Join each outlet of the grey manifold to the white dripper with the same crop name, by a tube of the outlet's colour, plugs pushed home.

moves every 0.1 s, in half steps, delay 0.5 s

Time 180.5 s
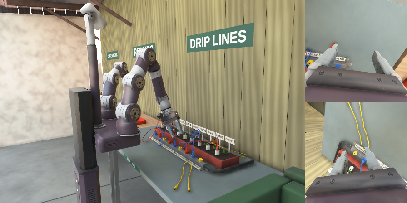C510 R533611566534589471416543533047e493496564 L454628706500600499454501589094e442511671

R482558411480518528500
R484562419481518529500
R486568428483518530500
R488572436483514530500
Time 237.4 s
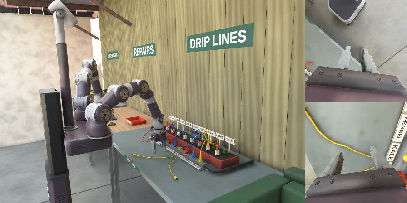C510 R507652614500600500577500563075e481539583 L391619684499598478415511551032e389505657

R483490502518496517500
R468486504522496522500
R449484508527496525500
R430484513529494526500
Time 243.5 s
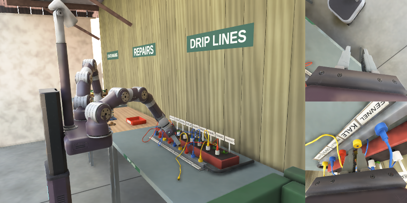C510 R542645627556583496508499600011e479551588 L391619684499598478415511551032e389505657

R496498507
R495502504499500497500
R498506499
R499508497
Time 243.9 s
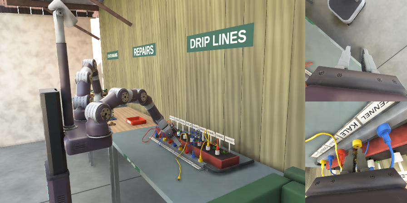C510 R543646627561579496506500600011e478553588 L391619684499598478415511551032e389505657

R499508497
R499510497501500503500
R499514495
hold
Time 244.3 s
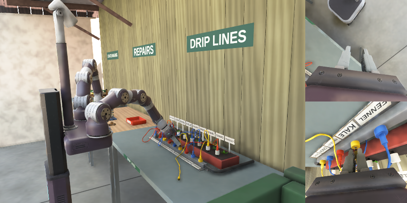C510 R542647629562578495507501600011e477554589 L391619684499598478415511551032e389505657

hold
R499510495
hold
R499512495
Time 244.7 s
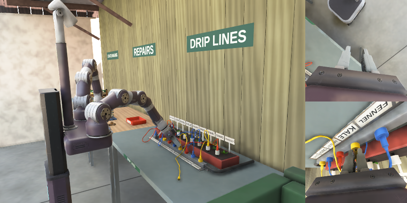C510 R542648629562578495507500600011e477556590 L391619684499598478415511551032e389505657

R498518492500500504500
R499528490500500507500
R499534490
R499534490499500506500
R497532489
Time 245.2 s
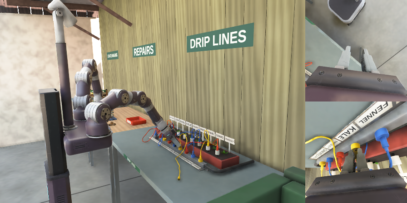C510 R542648629562578495507500600011e477557590 L391619684499598478415511551032e390505658

hold
hold
R498518492499500506500
R499504495499500502500
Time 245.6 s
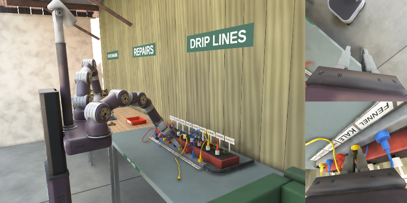C510 R542650629562579496507500600011e478558589 L391619684499598478415511551032e390505658

R500498496
R499494497500500500500
R500498496
R500500496500500500521
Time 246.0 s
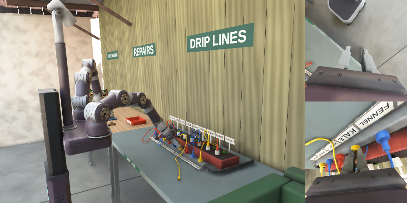C510 R542650629562578496507500600011e478559590 L390619684499598478415511551032e390505658

hold
hold
hold
hold
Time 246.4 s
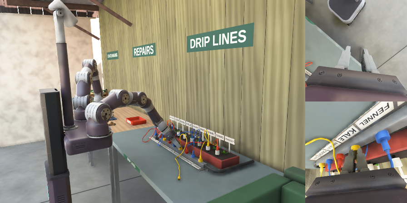C510 R542650629562578496507500600011e477557589 L391619684499598478415511551032e390505657

hold
hold
hold
R488468493492496502500
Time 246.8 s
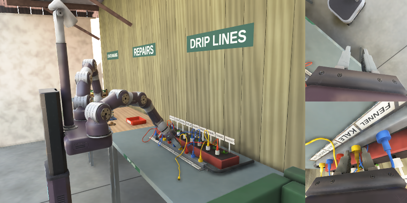C510 R543650628562579496507500600032e478558589 L391619684499598478415511551032e389505657

R475436488484492504500
R464418475477490508500
R454412460472488509500
R448418442469486510500
R447430428466486511500
R446442416466486511500
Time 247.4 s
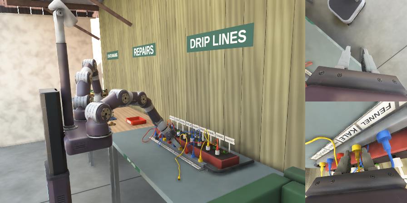C510 R542648628561579494505503600032e477555589 L391619684499598478415511551032e389505657

R447452407468486512515
R447462403470486513500
R447470399469488514500
R449480395469488514500
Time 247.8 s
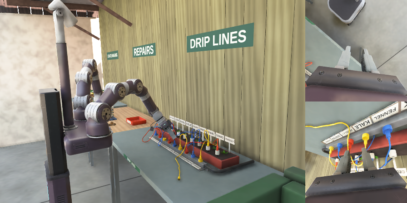C510 R532630620558580485495522597032e472536587 L391619684499598478415511551032e389505657

R453486393469488514500
R454494391469488517500
R457498390468490519500
R458504388470492520500
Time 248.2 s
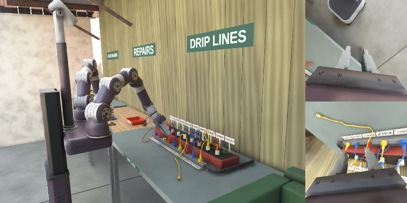C510 R521619601554580473481543588047e466520579 L391619684499598478415511551032e390505658

R460510389469492522500
R461514390470492524500
R464520390472494525500
R468524394472496528500
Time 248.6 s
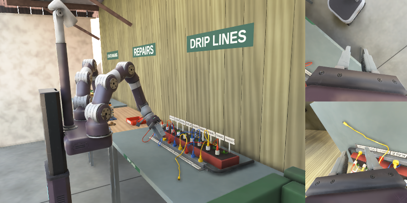C510 R511616578549578461467558574047e463512572 L391619684499598478415511551032e390505658

R472528401474496529500
R475532407478498531500
R478534414479498532500
R478536421481498533500
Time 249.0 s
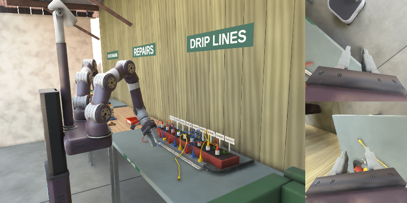C510 R502618555540575447452566558047e465510567 L391619684499598478415511551032e390505658

R482538427483500534500
R487540435486500536500
R490542441488498537500
R492542449491494536500
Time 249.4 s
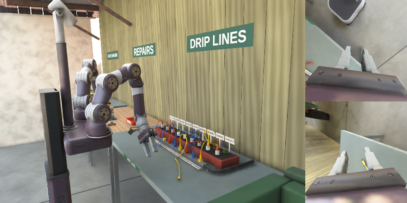C510 R497625534526571435437564544047e473516564 L391619684499598478415511551032e389505658

R493542457493492537500
R495542465494492535500
R495542472496490535500
R498542480498488536500
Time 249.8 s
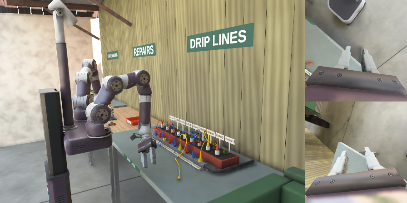C510 R493633518509567426421550536047e486526559 L391619684499598478415511551032e389505658

R497540485499488534500
R499532490498488527500
R501524494501490519500
R499512497501494510500
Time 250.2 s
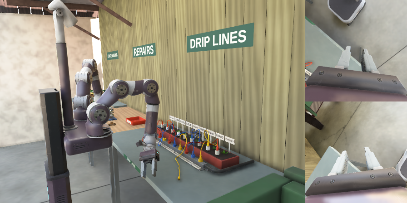C510 R492643509494562422408528529047e496538554 L391619684499598478415511551032e389505658

R498504499
hold
hold
B501500500
